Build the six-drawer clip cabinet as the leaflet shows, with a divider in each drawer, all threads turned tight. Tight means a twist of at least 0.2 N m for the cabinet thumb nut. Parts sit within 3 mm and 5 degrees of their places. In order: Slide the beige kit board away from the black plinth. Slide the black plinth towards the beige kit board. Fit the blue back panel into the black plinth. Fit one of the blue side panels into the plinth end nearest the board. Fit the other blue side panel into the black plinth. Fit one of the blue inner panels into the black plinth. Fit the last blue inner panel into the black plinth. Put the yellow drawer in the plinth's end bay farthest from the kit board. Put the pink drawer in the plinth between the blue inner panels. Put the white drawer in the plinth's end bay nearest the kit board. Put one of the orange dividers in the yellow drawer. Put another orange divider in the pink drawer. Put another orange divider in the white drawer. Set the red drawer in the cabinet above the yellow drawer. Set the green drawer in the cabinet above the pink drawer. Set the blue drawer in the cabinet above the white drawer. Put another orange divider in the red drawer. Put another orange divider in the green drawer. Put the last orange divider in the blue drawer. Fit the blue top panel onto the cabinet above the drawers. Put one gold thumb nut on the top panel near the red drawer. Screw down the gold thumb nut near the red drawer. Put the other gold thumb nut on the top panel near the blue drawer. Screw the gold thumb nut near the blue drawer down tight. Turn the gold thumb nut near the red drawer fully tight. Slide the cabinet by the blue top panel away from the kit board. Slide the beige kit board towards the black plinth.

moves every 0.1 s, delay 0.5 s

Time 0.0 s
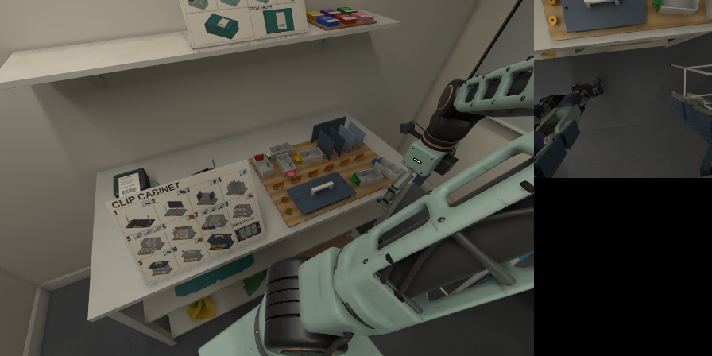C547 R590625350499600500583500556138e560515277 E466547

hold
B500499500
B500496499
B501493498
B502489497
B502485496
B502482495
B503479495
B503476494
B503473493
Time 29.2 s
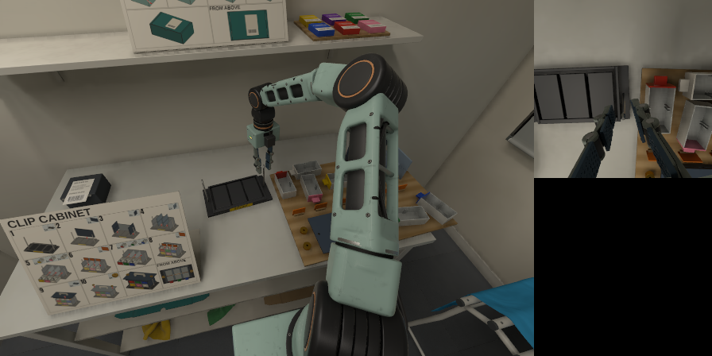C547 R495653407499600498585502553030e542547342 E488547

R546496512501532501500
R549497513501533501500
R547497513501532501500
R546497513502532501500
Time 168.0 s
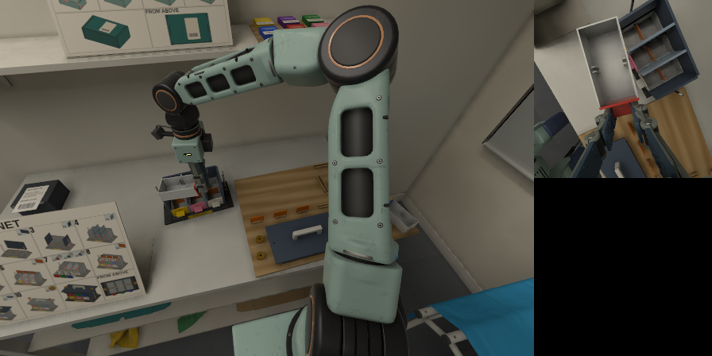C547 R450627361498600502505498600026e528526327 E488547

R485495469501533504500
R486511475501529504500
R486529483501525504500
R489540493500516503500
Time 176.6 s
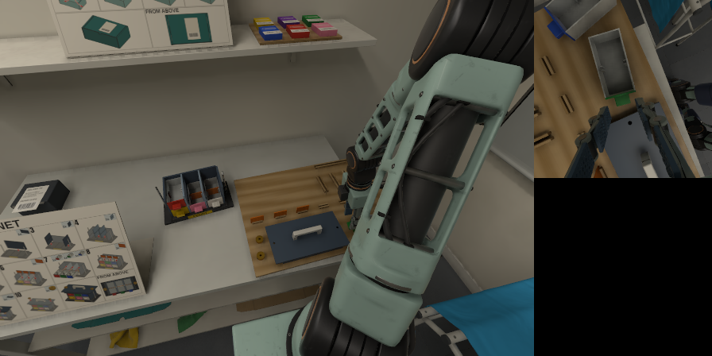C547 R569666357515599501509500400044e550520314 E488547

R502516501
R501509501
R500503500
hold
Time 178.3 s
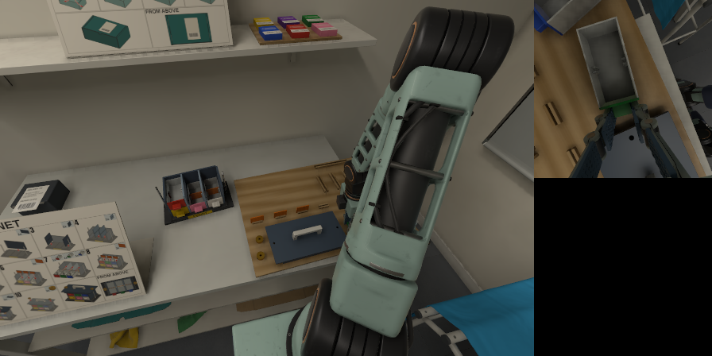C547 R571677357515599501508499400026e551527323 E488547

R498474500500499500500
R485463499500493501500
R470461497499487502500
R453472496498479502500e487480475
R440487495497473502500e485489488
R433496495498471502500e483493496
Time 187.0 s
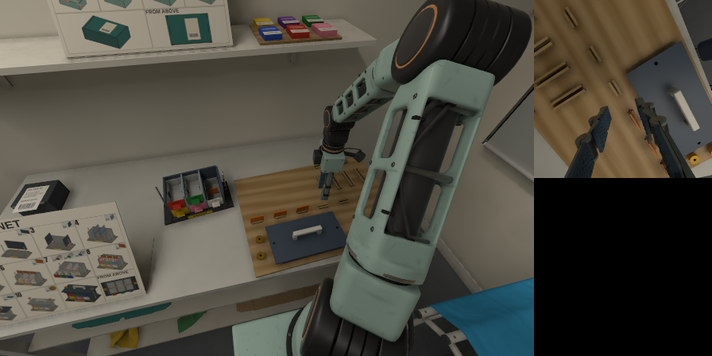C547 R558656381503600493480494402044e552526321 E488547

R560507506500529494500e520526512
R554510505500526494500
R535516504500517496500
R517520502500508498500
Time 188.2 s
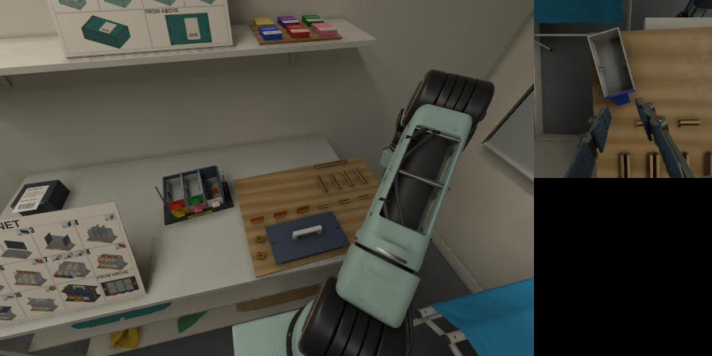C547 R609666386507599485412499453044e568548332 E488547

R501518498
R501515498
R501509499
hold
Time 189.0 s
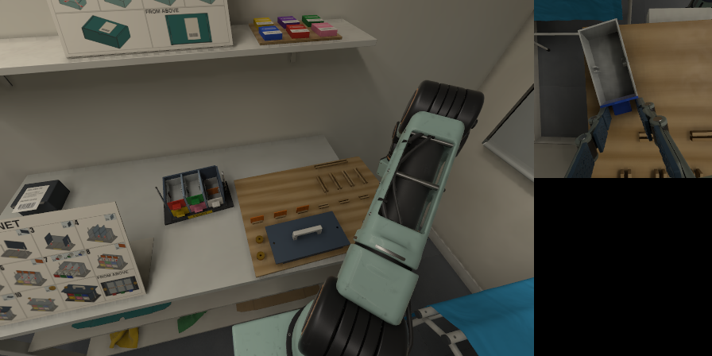C547 R609677384507599485412499453044e569554335 E488547

R500500500500500500467
hold
hold
hold
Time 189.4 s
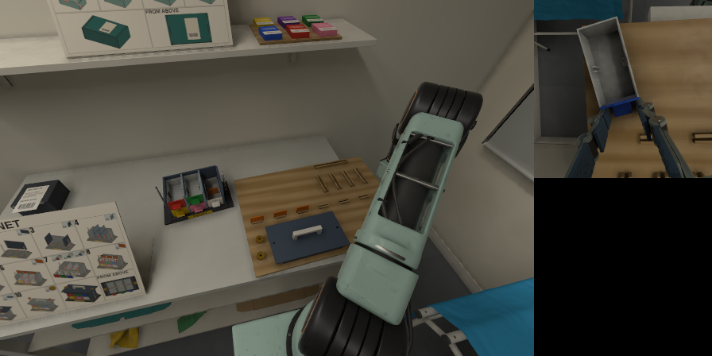C547 R610677384507599486412499453028e569554335 E488547

hold
R494492498500496500500
R486485496501492501500
R470484493501483503500e493473487
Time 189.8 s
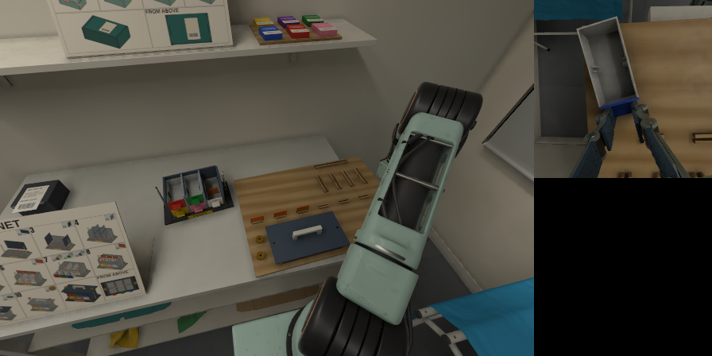C547 R610677384507599486412499453026e569554335 E488547

R456489489500474505500e491471485
R448491486500469505500e487470485
R444490485500466505500e486471484
R444490485500467505500e487474484
R444490486500467505500e488477485
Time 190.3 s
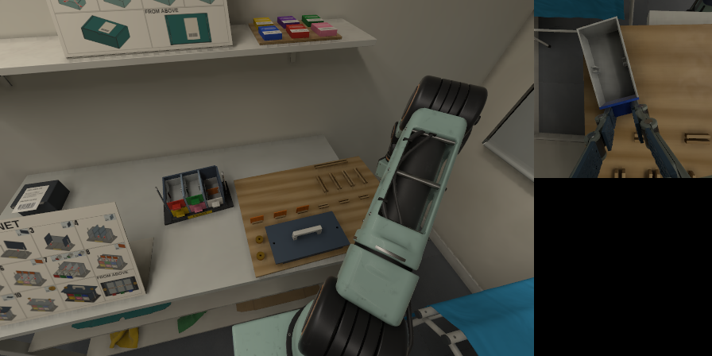C547 R605673383507599488416499446026e567546331 E488547

R445490486501467505500
R444491486501466504500
R443491485501466503500
R444490486501467503500
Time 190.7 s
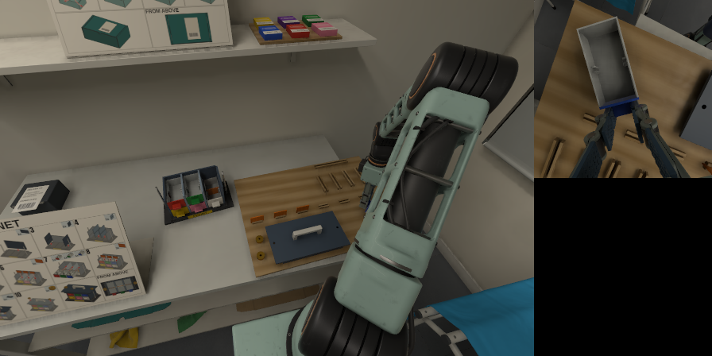C547 R582669377506599492451495413026e561533324 E488547

R445490486502467503500e489486488
R444490486502466503500e489488489
R445491485502467502500e486489491
R444491486502466502500e485491492
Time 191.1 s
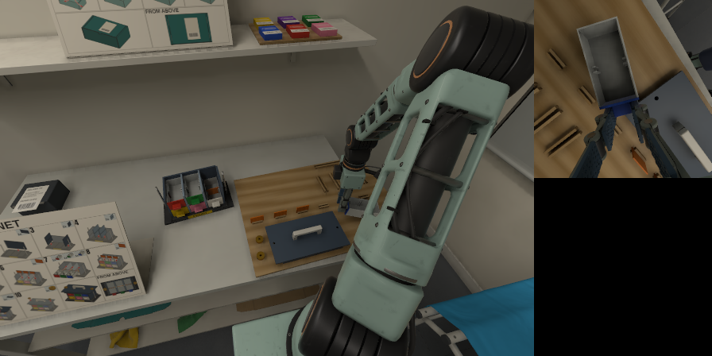C547 R555664370503600497507496400026e554524319 E488547

R445491486503467501500e484492493
R445490486503467501500
R444490486503466501500
R444490486503466500500
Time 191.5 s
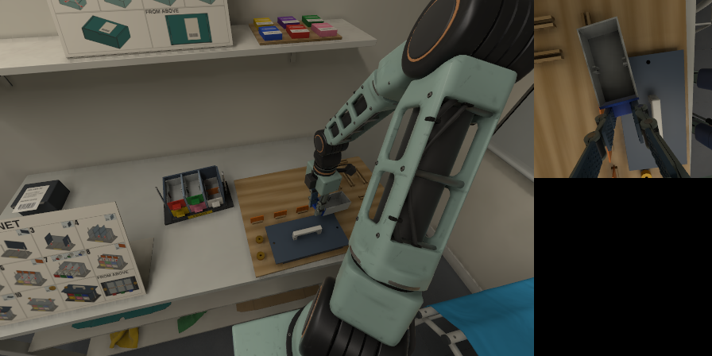C547 R534661364501600501550500413026e547519314 E488547

R444491485503467499500
R444491486504467499500e483498501
R444491486504466499500
R445493486504467499500
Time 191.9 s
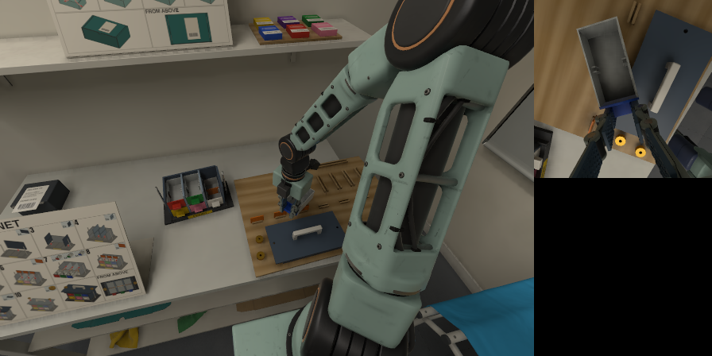C547 R507656357498600506589504454026e539515311 E488547

R448504489504470499500
R455516494504475499500
R472524499502484500500e479517523
R487524502501493500500e486516520
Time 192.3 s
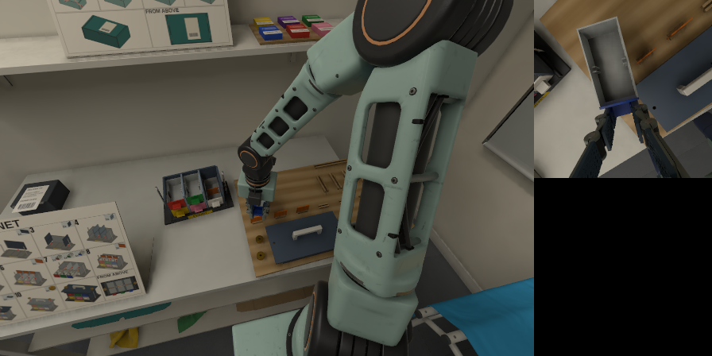C547 R485652352497599509600504498026e531514311 E488547

R498514502e493508509
hold
hold
hold
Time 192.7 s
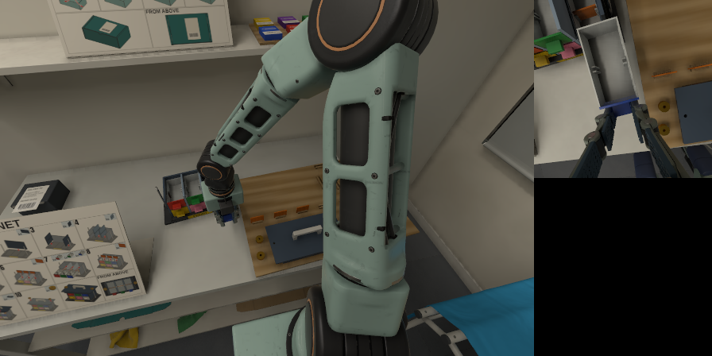C547 R464657348494599513592500540026e520519319 E488547

hold
hold
R500500501
R500501504
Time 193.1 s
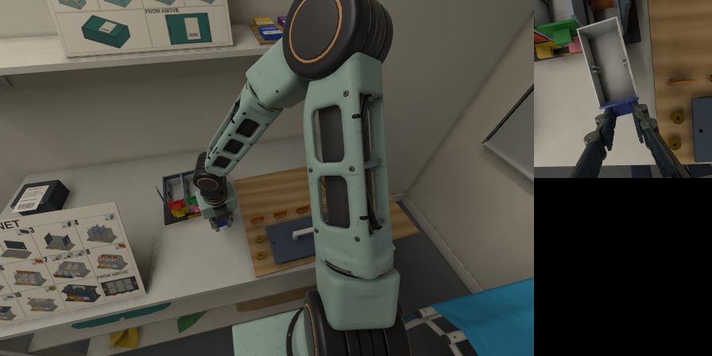C547 R463661348494599513591500541026e518521322 E488547

R501502505
R501502505
R499501505
R499500505500499500500
R500500504
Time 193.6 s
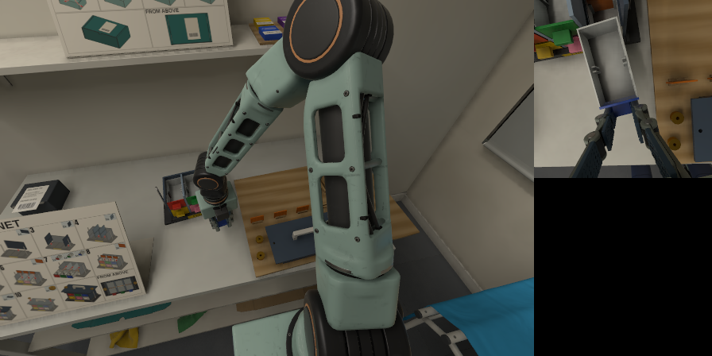C547 R463661349494599513591500541026e518522322 E488547

R500500504
R499500504500501500500
R497500504500502500500
R496500504500502500500
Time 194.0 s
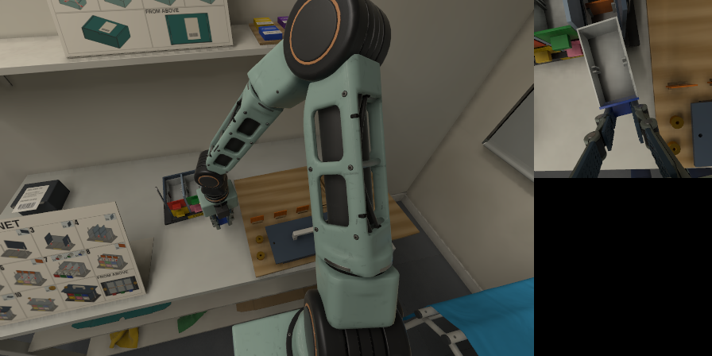C547 R463662351494599513591500542026e519523323 E488547

R497499504500502500500
hold
hold
hold
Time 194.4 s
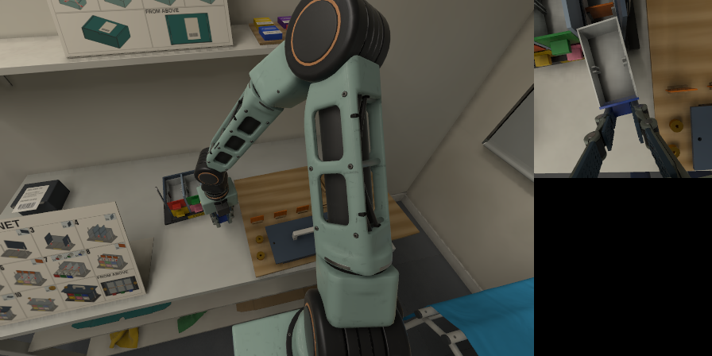C547 R462662353494599513592500540026e519524324 E488547

R493501507501503500500
R486502516501506500500
R484502524500505500500
R486501529500504501500
R487501532501502501500
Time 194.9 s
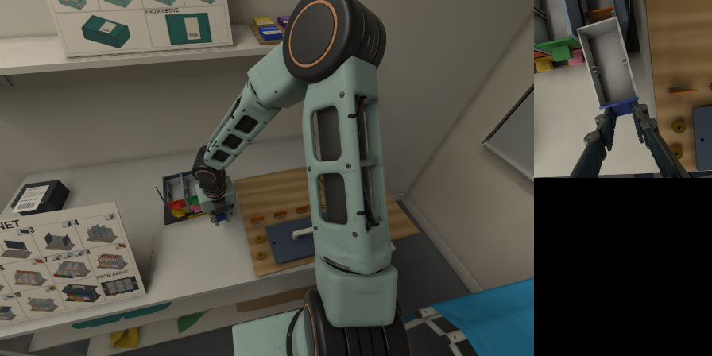C547 R462662354494599513592501539026e518524325 E488547

R488501532e499517516
R490501529
R493501523
R496501513
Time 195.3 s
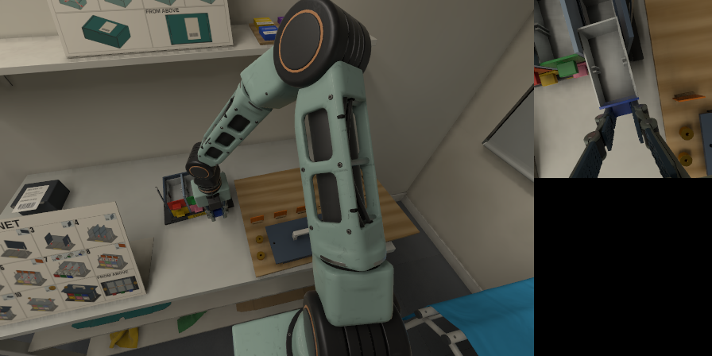C547 R457662362495599513594500533026e516529330 E488547

hold
hold
hold
R500500500500500500510
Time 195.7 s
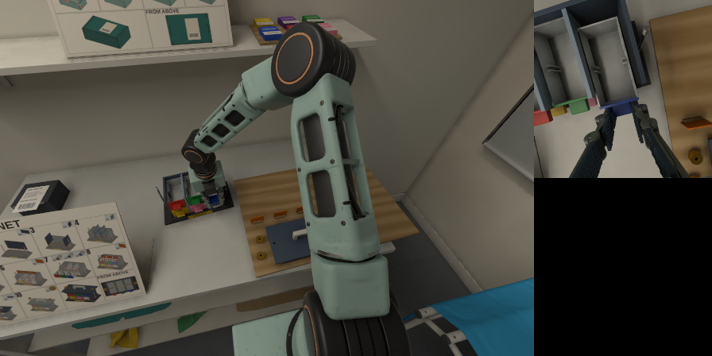C547 R452663375495599514595501532026e515537336 E488547

hold
hold
hold
hold
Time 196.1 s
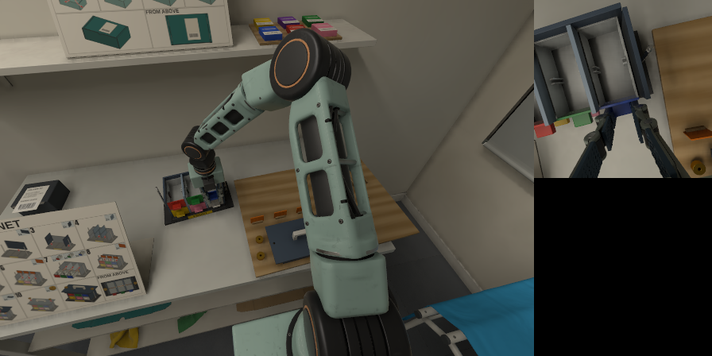C547 R451663377495599514595501532026e515537336 E488547

hold
R500501500499500503500
R500502501498500506500
R502502501498500507500
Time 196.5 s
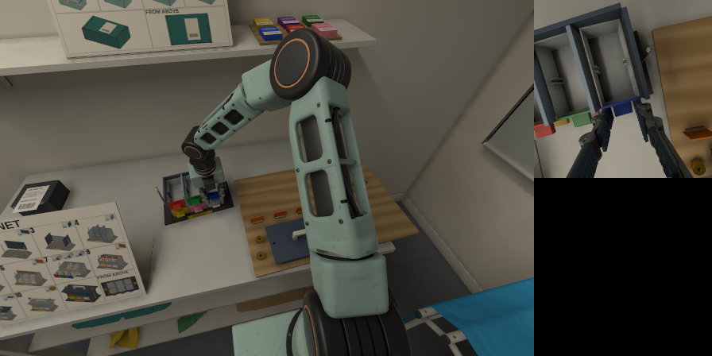C547 R451663377495599514595501532036e515537336 E488547

R501502501498500507500
R500501501499500505500
hold
hold
R500500500500500500464
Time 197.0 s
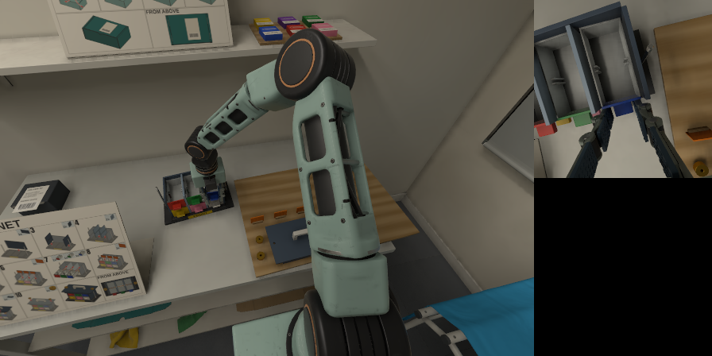C547 R451664377489599512595506532036e519537337 E488547

hold
hold
hold
hold
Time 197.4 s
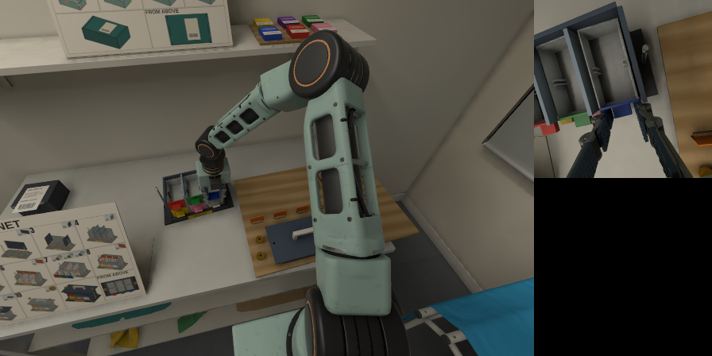C547 R451664377483598511594512532036e522538338 E488547

hold
hold
hold
R500500500500500499500
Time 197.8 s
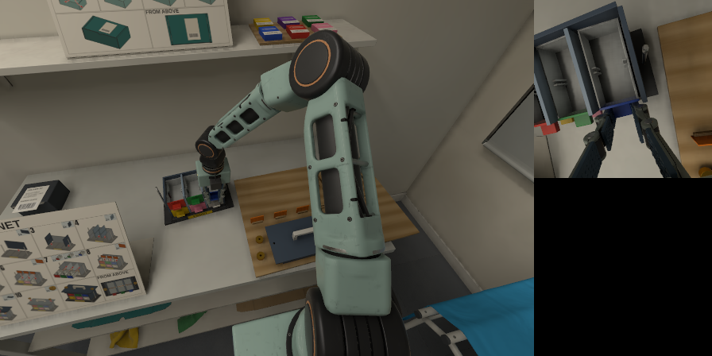C547 R451664377483598511594512532027e522538338 E488547

R499499500501500497500
R499498499501500496500
R499497499501500495500
R500497500501500495500
R499497500502500495500
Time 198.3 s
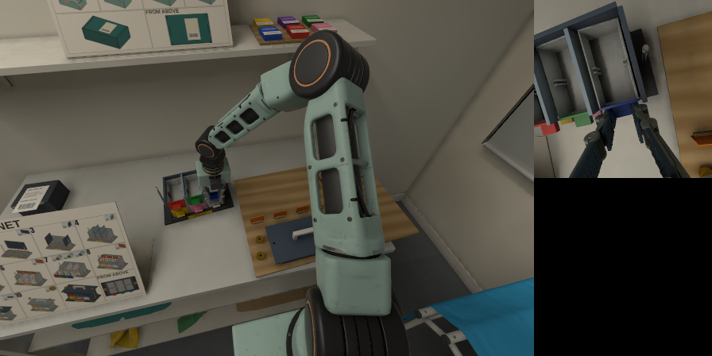C547 R451664377483598511594512532026e522538338 E488547

hold
R500498500501500498500
R502499501
R502499501
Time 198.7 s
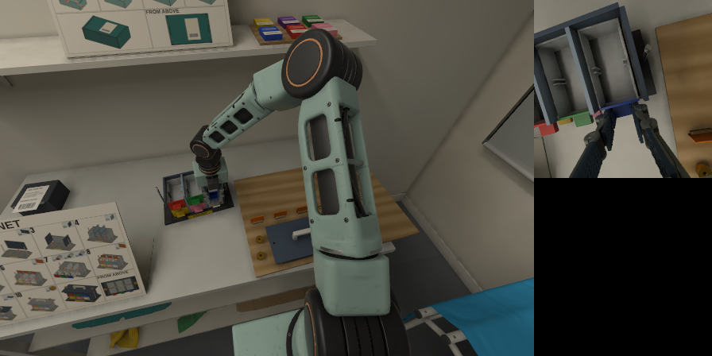C547 R451663377490599513595506532026e517537337 E488547

hold
hold
hold
R499501499499500500500
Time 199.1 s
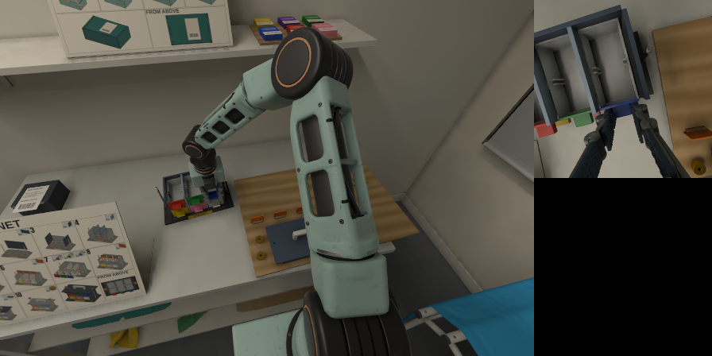C547 R451663377494599514595501532026e515536336 E488547

R499501499499501500500
hold
R500501500
hold
hold
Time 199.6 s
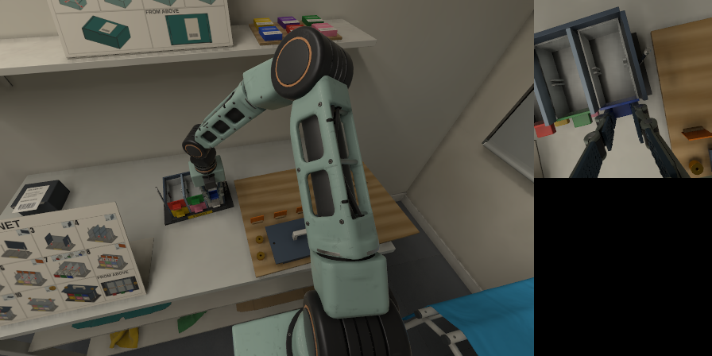C547 R451663377494599514595501532026e515537336 E488547

R499500500
hold
R498501499
R498501499
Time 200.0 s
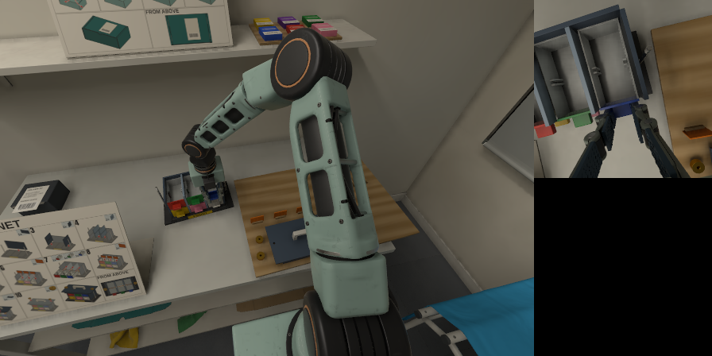C547 R451663377494599514595501531026e515537336 E488547

hold
R500500500
R500499500500500499500
R500499500500500498500
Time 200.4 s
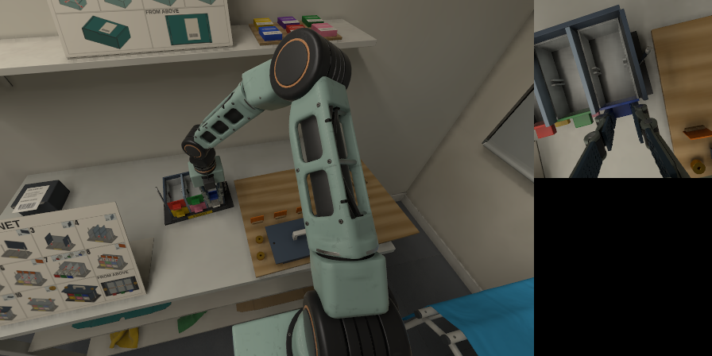C547 R451663377494599514595501531026e514537336 E488547

R499499500500500498500
hold
hold
hold
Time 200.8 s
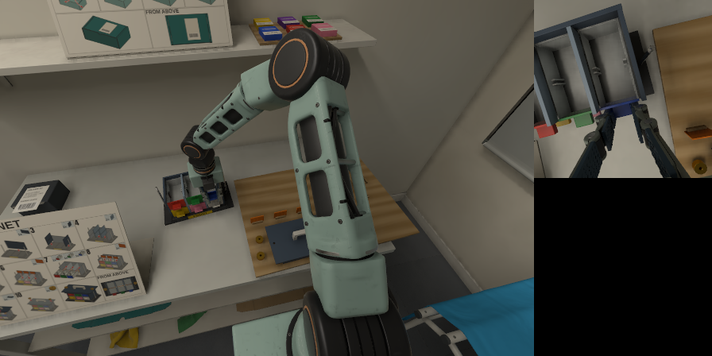C547 R451663377495599514595501531026e514537336 E488547

R501500500500500501500
R501501501500499501500
R501501501
hold
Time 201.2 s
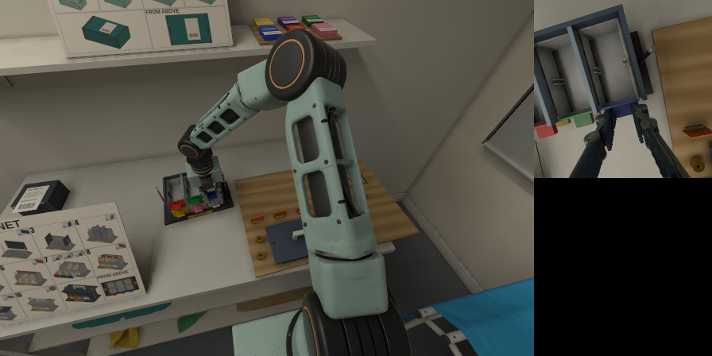C547 R450663377497599514595499531026e513537336 E488547

R500500500499500500500
R500500500
hold
hold
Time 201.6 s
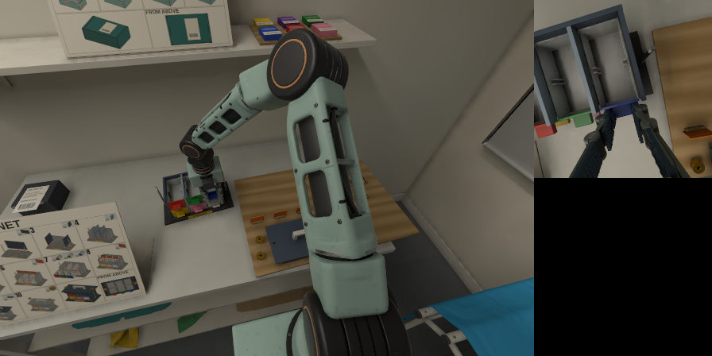C547 R451663377495599514595500532026e514537336 E488547

R500501500500500500510
hold
R500500500
hold
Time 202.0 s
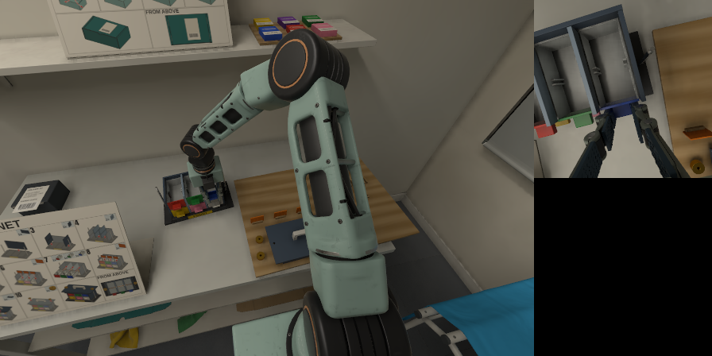C547 R451663377495599514595500532026e514537336 E488547

hold
hold
R502491493
R507483488500501500484
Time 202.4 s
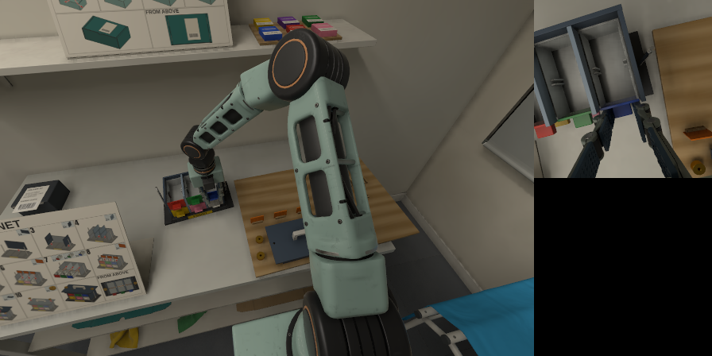C547 R451663377495599514595500532036e514537336 E488547

R519479491499509501500e517483487
R533483498497518502500
R545492502496526502500
R553501502496531502500
R556506501495532502500
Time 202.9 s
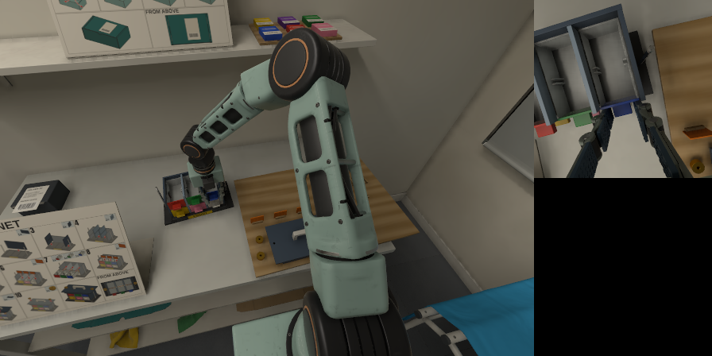C547 R451660375495599514595501532036e516533333 E488547

R556506501496532502500e524493492
R556506502496533502500
R555506502496532502500
R556506502496532501500
